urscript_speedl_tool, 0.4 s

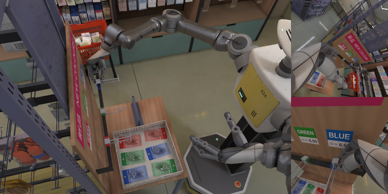R -232 822 671, 8 82 -56, -98 -3 -18, 5, tips 16 36 134, 17 67 136, 7 49 68, -12 47 60. L 191 580 291, -44 19 88, 79 -37 48, 104, tips 9 10 133, 25 -112 135, 6 -113 135, -11 -113 131. Camera 1252, 0 82 57, 100 0 0

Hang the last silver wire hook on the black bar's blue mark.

speedl(in_tool([-0.037, 0.000, 0.053, 0.00, 0.00, 0.00]), a=5) # right
rq_move(255) # right
set_thumb([0.000, 0.000, 0.000]) # right
set_index([0.000, 0.000, 0.000]) # right
set_middle([0.000, 0.000, 0.000]) # right
set_ring([0.000, 0.000, 0.000]) # right
speedl(in_tool([0.000, 0.000, 0.000, 0.00, 0.00, 0.00]), a=5) # left
rq_move(0) # left
set_thumb([0.000, 0.000, 0.000]) # left
set_index([0.000, 0.000, 0.000]) # left
set_middle([0.000, 0.000, 0.000]) # left
set_ring([0.000, 0.000, 0.000]) # left
